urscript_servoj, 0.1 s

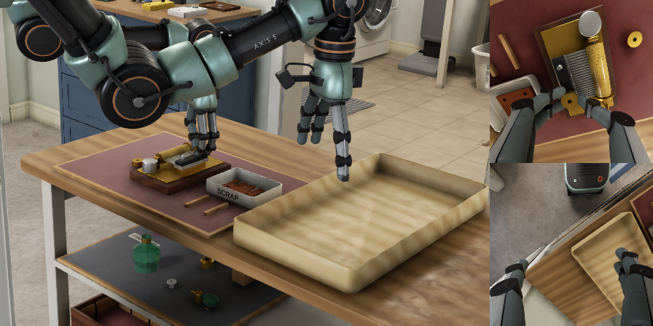R joints 30 -10 87 -10 -117 -89, 564 -184 257, 0 1 -100, 0 100 1, 126, tips 0 -75 146, 12 74 147, -12 74 147. L joints 11 14 80 14 -90 -79, 487 330 79, 0 0 -100, -23 97 0, 17, tips 0 17 145, 12 -16 147, -12 -17 147. Torso joints 889. Base. Camera 124 -1253 693, 26 89 -37, 96 -27 4
servoj([0.5254, -0.1755, 1.5171, -0.1740, -2.0341, -1.5573]) # right
rq_move(0) # right
set_thumb([0.000, -0.075, 0.146]) # right
set_index([0.012, 0.074, 0.147]) # right
set_middle([-0.012, 0.074, 0.147]) # right
servoj([0.1900, 0.2511, 1.3891, 0.2528, -1.5748, -1.3835]) # left
rq_move(221) # left
set_thumb([0.000, 0.017, 0.145]) # left
set_index([0.012, -0.016, 0.147]) # left
set_middle([-0.012, -0.017, 0.147]) # left
set_torso([0.889])
set_base([0.000, 0.000, 0.0000])

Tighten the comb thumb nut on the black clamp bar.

servoj([0.1960, 0.2506, 1.3836, 0.2501, -1.5753, -1.8661]) # left
rq_move(250) # left
set_thumb([0.000, 0.007, 0.141]) # left
set_index([0.012, -0.007, 0.144]) # left
set_middle([-0.012, -0.009, 0.144]) # left
set_base([0.000, 0.000, -0.0003])
